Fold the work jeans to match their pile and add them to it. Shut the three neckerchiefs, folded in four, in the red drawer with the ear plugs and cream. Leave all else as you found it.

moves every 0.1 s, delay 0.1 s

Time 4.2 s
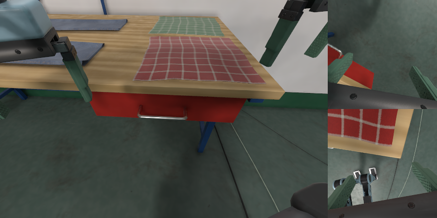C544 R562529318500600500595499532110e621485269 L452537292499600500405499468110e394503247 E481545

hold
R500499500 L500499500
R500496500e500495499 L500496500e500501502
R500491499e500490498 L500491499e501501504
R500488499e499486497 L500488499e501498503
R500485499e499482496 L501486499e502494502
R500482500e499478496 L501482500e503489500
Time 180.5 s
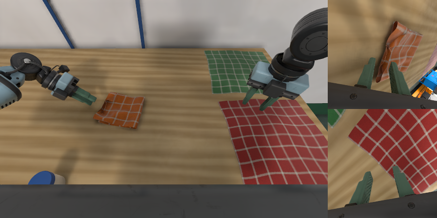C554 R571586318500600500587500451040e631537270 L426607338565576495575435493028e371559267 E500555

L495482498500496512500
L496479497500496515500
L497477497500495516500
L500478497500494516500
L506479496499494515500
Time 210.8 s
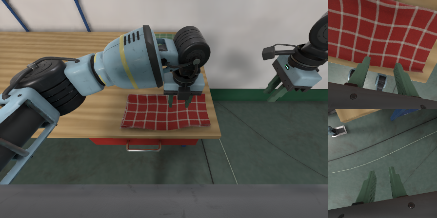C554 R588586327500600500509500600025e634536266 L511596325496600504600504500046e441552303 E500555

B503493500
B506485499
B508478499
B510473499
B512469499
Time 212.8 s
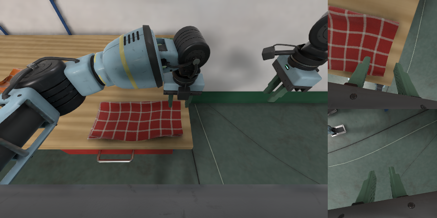C554 R588586327500600500509500600025e634536266 L512597326496600504600504500046e441553303 E500555

L500522499
L501521500499500500500
L501521499
L501520499
L500520499499500499500
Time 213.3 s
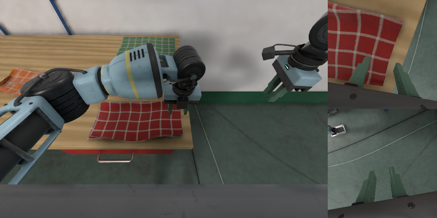C554 R588586327500600500509500600025e634536266 L512609325496600502600504500046e441559302 E500555

L500520499
L500515500
L501511500
L501508500500500500500
L500506500
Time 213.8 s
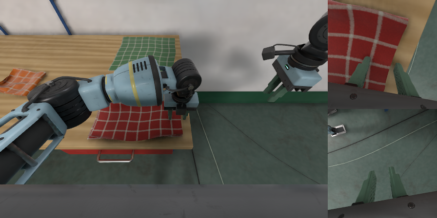C554 R588586327500600500509500600025e634536266 L512617325497600501600503500046e441563301 E500555

hold
L500502500
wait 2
L498502500499500500477
L496502500
L494502500
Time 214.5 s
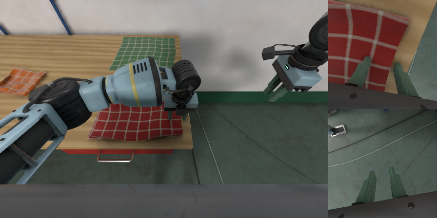C554 R588586327500600500509500600025e634536266 L511617325497600500600503500031e440563301 E500555

L495502499
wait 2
L499502500
hold
L499502500500500501490
L497502500500500501490
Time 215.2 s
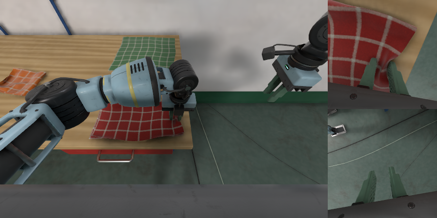C554 R588586327500600500509500600025e634536266 L510617325496600500600504500018e439563301 E500555

L495502500500500500491
L495502500500499500493
L495502500499499500495
L497502500499500500500
L498502500
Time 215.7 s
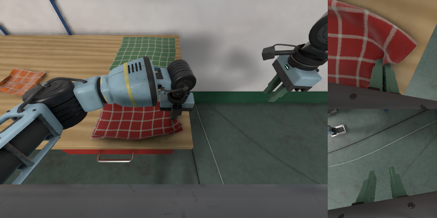C554 R588586327500600500509500600025e634536266 L508617325497600500600503501003e438563301 E500555

hold
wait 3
L495495500500500498500
L490488500500500495500
L485480500500500492500
L482476500500500491500
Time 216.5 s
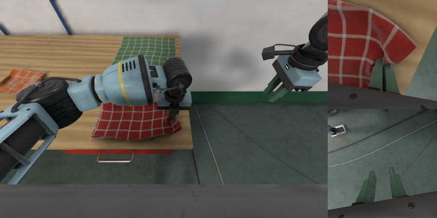C554 R588586327500600500509500600025e634536266 L505614325502600500600498500003e430562301 E500555

L479476500500500490500
L477478500500500490500
L476480500499500490500
L475481500499500490500
L474483500499500490500
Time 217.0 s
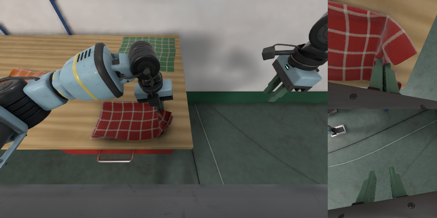C554 R588586327500600500509500600025e634536266 L493601324521598500598479500003e410561297 E500555

L473484500500500490500
L472485500500500489500
L472487500500500489500
L471491500499500490500
L470494500499500490500
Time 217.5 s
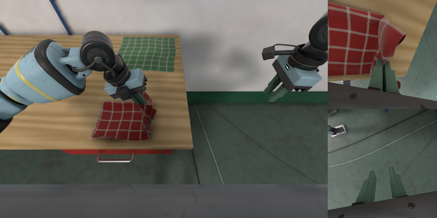C554 R588586327500600500509500600025e634536266 L478593324539592501592461500003e390562286 E500555

L469500500500500490500
L469506500500500490500
L470510500500500491500
L471512500500499491500
L473514499500500491500
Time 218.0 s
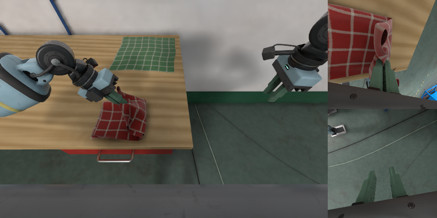C554 R588586327500600500509500600025e634536266 L461595324555583500583445500003e375565271 E500555

L473516499500500492500
L472517500500500493500
L472517500500500493500
L473518500500499494500
L475520499500499495500
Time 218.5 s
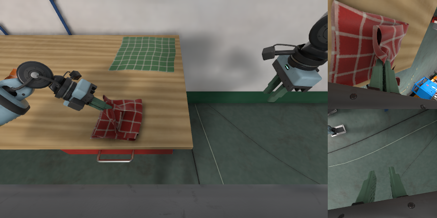C554 R588586327500600500509500600025e634536266 L446604323567574500574433500003e368567258 E500555

L479518499500500496500e494499489
L483515500500500497500
L488512500500500498500
L492509500500500498500
L496504500
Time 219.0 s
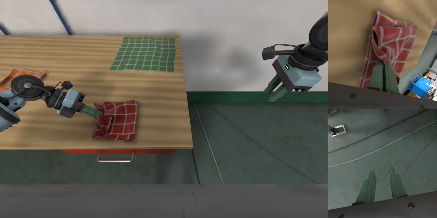C554 R588586327500600500509500600025e634536266 L437612323571570500570429500003e366568253 E500555

hold
hold
hold
L495498500500500500526
L490496500
L487495500500500501500
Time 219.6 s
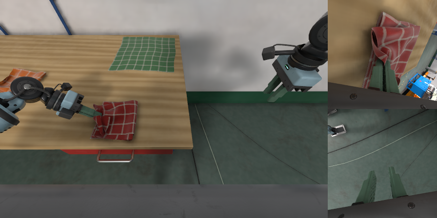C554 R588586327500600500509500600025e634536266 L435612323572570501570428500014e365567252 E500555

L487496500500500503500
L487496500500500503500
L488496500500500502500
L488495500500500502500
L487495500500500502500
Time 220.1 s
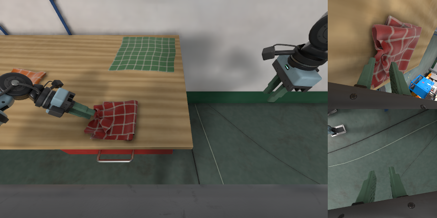C554 R588586327500600500509500600025e634536266 L428610323569572501572431500029e363564251 E500555

L487496500500500502500
L489495500499500502500
L493492500498498505500
L498489500497496508500
L501485499496494510500
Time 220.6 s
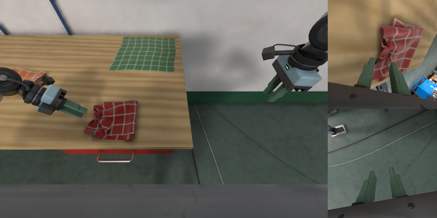C554 R588586327500600500509500600025e634536266 L423606323564577501577436503029e362561250 E500555

L501483498495492512500
L500484497494491514500
L500486496494491514500
L501490496495491514500
L501494496495490513500
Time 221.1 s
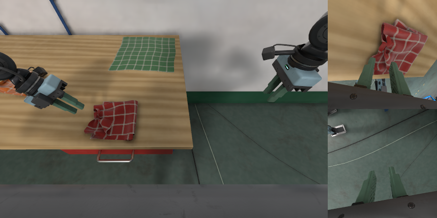C554 R588586327500600500509500600025e634536266 L423598321543590501588457522029e363556254 E500555

L503496496496489512500
L507497495497488512500
L511499493497488511500
L514499492497487511500
L516499492497487511500
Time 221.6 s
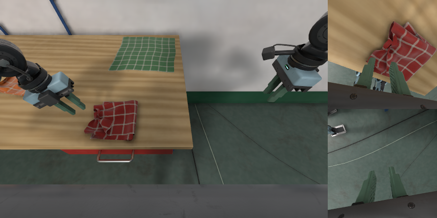C554 R588586327500600500509500600025e634536266 L426596319522598502587479544029e366556261 E500555

L518499491497488511500
L517499491497489510500
L515499492498490509500
L512499495499493507500
L508500496499496504500
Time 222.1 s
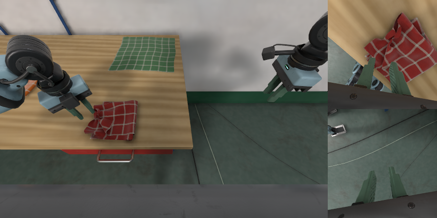C554 R588586327500600500509500600025e634536266 L435596314503600501578497562029e373558271 E500555

L504500498499498502500
hold
hold
hold
R489501500500500501505 L500501501500500499471
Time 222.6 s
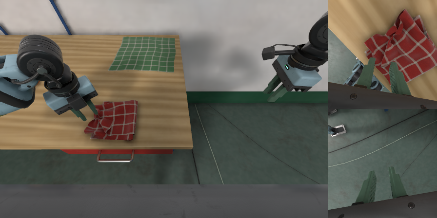C554 R588586327500600500509500600025e634536266 L436596314500600500577500564029e374558272 E500555

R477502499500500502500 L501502501500500498500
R466503499500499503500 L502503501501500498500
R459503499500499504500 L503503502501501498500
R456503499500499505500 L503503502501501497500
R456504499500499505500e485500519 L503503502501501496500
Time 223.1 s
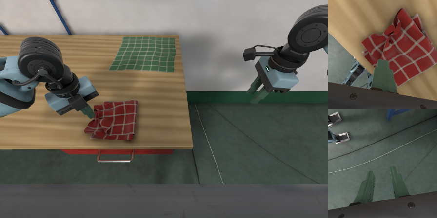C554 R570587326494600500508500600030e628537274 L438597314504600501577496564000e374559272 E500555

R456504499500499505500e484500519 L503503502501501497500
R457503499500499505500e481502520 L503503502500501497500
R456504498500499505500e480503520 L503503502500501497500
R456504499501499505500e480503519 L503503502501501497500
R456505499500499505500e478505519 L503503501501501497500
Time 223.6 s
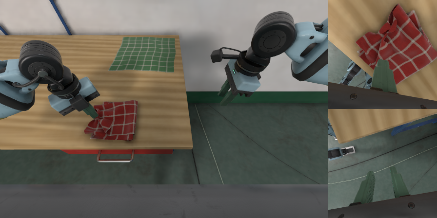C554 R545590326485599500506500600030e618538285 L439599315510599502578491562000e373560270 E500555

R456504499500499505500e476505519 L503503502501501497500
R456504499500500505500e477505517 L503504502501502496500
R456504499500500506500e476506516 L502504502501502496500
R455504499501499506500e476506515 L502503502501501496500
R456506498501499506500e473508515 L503504502501501497500
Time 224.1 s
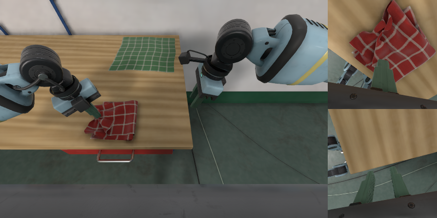C554 R521592326476597500505501600030e604541294 L441601317517599504579485560000e372561269 E500555

R457505499500499506500e474508513 L503503502502501496500
R456505499500499507500e473508512 L503503503502501496500
R456506499500499507500 L503504502501501496500
R456507499501498508500 L504505502501502495500
R456507499501498509500 L503506502502502494500
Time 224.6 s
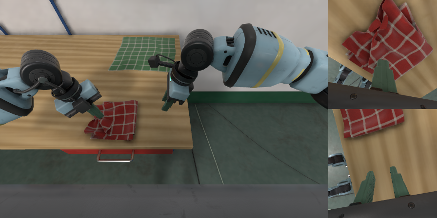C554 R496595325464593500502501600030e589547301 L443603318524597506579477557000e371563266 E500555

R457509499500499510500 L503507502502502494500
R459513499500499510500e478516503 L504509502501502494500
R461517499501498510500e479517502 L504511503501502494500
R464522500501499508500 L504515502501501496500
R468526500500500506500 L504516502e501504500
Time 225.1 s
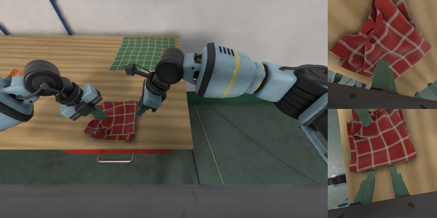C554 R474604325449586499499500600030e576556302 L445608319534594507578468554000e370565263 E500555

R476524500500500505500 L504515502
R486520500500500504500 L503512501
R493515500 L502509500
R496512500501500502500 L501507500
R498509500 L500506500
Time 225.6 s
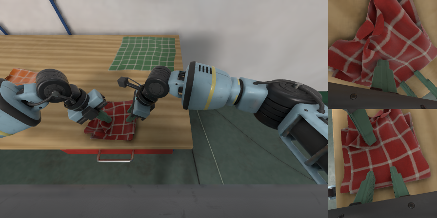C554 R466614324443582499499500600030e570564301 L446614320534594507578467554000e371567264 E500555

R500508500500501501500 L500504500
hold
R500501501500500500500
hold
R500500500
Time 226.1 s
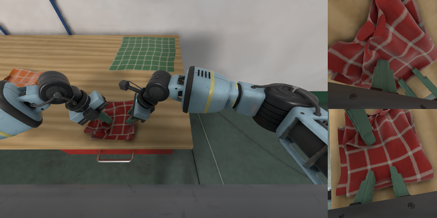C554 R466616325443582500500500600030e570565301 L446615320534594507578467554000e371568263 E500555

L500501500
L497501498
L492501495
L488501493
L487501492
L486501492
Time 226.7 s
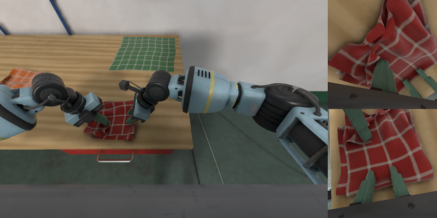C554 R466616325443582500500500600030e570565301 L442615317534594507578467554000e368566259 E500555

L487501492
L487501492
L486501492
L486501492
L487501491
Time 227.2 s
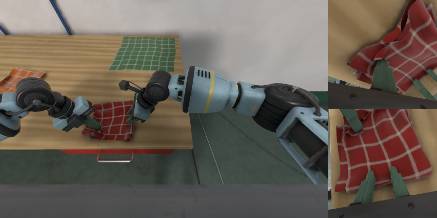C554 R466616325443582500500500600030e570565301 L435615313534594507578467553000e363562253 E500555

L487501491
L487501492
L487501493
L487501492
L490500494
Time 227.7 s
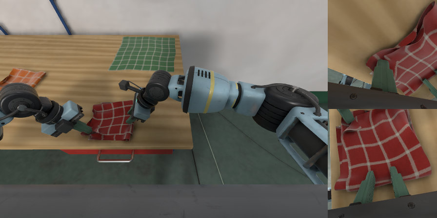C554 R466616325443582500500500600030e570565301 L428616308534594507578468554000e360558246 E500555

hold
hold
hold
R503493500500500497500 L492496495500500501500
R506486500500500494500 L485491491500500502500
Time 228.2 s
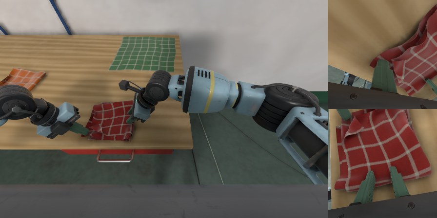C554 R467615325444583500500500600030e570564301 L425615306534594507578468553000e359556243 E500555

R511479500500500491500 L487486493501502504500
R518477501500500489500e502473506 L493483498502505505500
R527479504500500487500e506471505 L498482503502509506500
R533483506500500486500e507474504 L500483507502512506500
R537485507500499487500e512478502 L501485509502511506500
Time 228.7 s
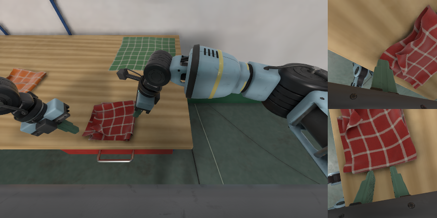C554 R478604326463593500500500600030e572551304 L422607306526596506587474542000e358553244 E500555

R539486508500499488500e516480500 L501485510502510505500
R540486508500500490500e517482499 L501485510502509505500
R539487508500500491500 L501486510502508504500
R540487509500500491500 L502486511502508504500
R539487508500500491500 L502487510502507504500
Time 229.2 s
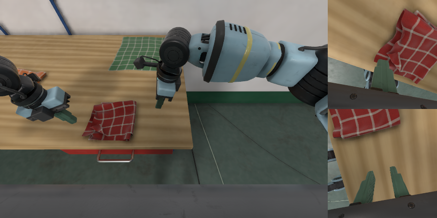C554 R500596331481598500500500600030e582542303 L422599312518598506595481526000e361555252 E500555

R535488508500500492500 L502488509502506503500
R529490506500500494500 L502489508501505502500
R521493505500500496500 L501492506501504502500
R514495503500500497500e506492498 L501495504
R508498502 L500498502500501501500
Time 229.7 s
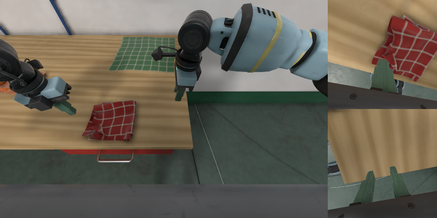C554 R514591333490600500500500600030e589537301 L423593316514599507597485518000e363555257 E500555

R503499500500500499500
hold
R499500500 L500500500
L501500500500499500540
L504503497499496501540
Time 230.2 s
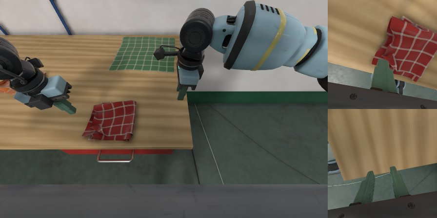C554 R515591334491600500500500600030e589537301 L423593316514599507597485518002e364555258 E500555

L508506494498492501540
L512509491498487502540
L514511489497484503540
L515512489497483503540
L514511490497483503540
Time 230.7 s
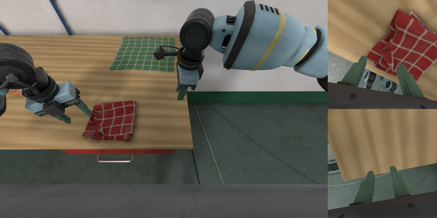C554 R515591334491600500500500600030e589537301 L429598311508600506590490542074e366558261 E500555

L512511491497483503536e507505509
L511511492497483503500
L508510494497483503500
L506512495497484503500
L504516497497487502500
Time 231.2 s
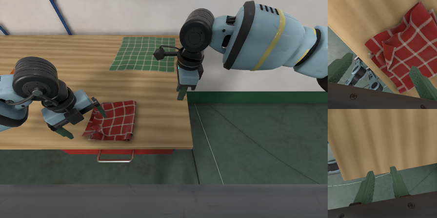C554 R515591334491600500500500600030e589537301 L434604307501600502573498569110e370562265 E500555

L502520498498490501500
L500521499499494501500
L500519500
L500515500
L500511500
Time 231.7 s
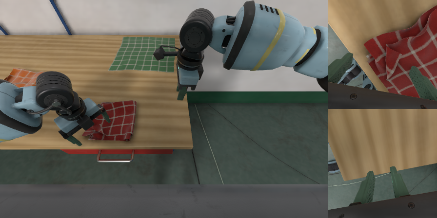C554 R515591334491600500500500600030e589537301 L435615307500600500566500576110e372567265 E500555

L500506500
hold
hold
L495499495
L491498490
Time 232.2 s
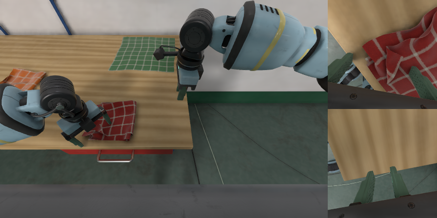C554 R515591334491600500500500600030e589537301 L434616306500600500566500575110e371567263 E500555

L489498488
L489498487
L489498487
L489498488
L490498488
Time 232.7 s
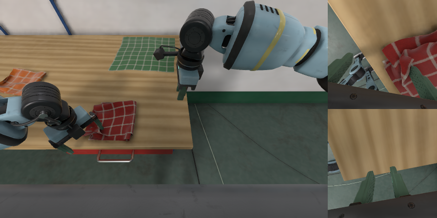C554 R515591334491600500500500600030e589537301 L428615299500600500566500575110e365563256 E500555

L490497488
L489497488
L489497489
L490495489
L490493489
